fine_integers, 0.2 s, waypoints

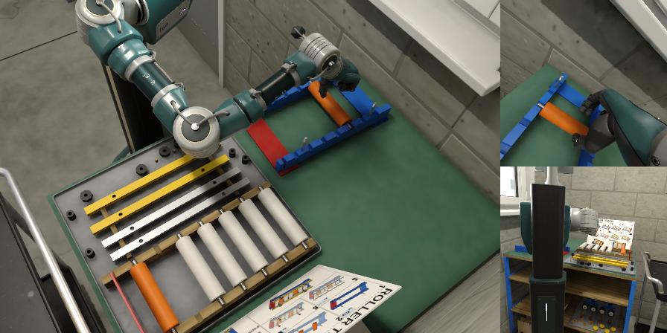R 536 149 116, -1 0 -100, 41 91 0, 43, tips 15 18 124, 23 75 125, 6 76 125, -10 40 66, -21 39 59. Base. Camera 746 -657 1013, -25 45 -86, 83 55 5
53620,14871,11567,-6581,-30655,-26,4270,1474,1772,12410,2319,7504,12544,609,7580,12478,-975,4022,6609,-2123,3947,5902,0,0,0

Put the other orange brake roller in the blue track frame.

53232,10361,13533,-6447,-30683,160,4290,1458,1775,12413,2314,7492,12544,605,7613,12526,-979,4039,6606,-2136,3866,5972,-14,-18,0
